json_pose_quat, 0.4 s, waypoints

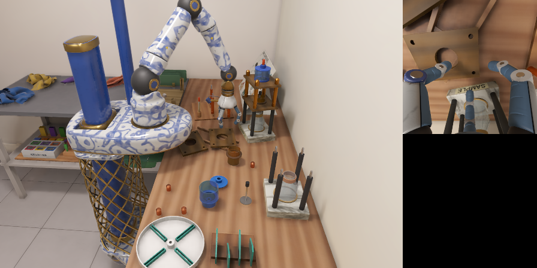R 379 216 78, -1 1 -100, 48 88 1, 78, tips 0 -47 146, 41 23 147, -40 23 147. Base. Camera 368 -997 762, -8 84 -53, 100 9 -1
{"arm": {"position": [0.379, 0.216, 0.078], "rotation": [0.005, -0.247, -0.969, -0.005], "gripper": 0.078, "thumb": [0.000, -0.047, 0.146], "index": [0.041, 0.023, 0.147], "middle": [-0.040, 0.023, 0.147]}, "base": [0.000, 0.000, 0.000]}

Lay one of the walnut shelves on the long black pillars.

{"arm": {"position": [0.386, 0.212, 0.026], "rotation": [0.002, -0.254, -0.967, 0.002], "thumb": [0.000, -0.045, 0.146], "index": [0.040, 0.023, 0.147], "middle": [-0.040, 0.024, 0.147]}}
